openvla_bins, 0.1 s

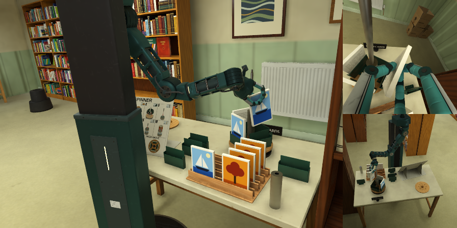R 385 -67 1092, 79 38 48, 37 33 -87, 6, tips 0 -17 153, 7 4 150, -7 4 149. Base. Camera 1333, -8 -94 -32

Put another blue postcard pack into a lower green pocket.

128 132 130 128 128 128 0 128 128 128 128 128 128 128 128 128 128 128 128
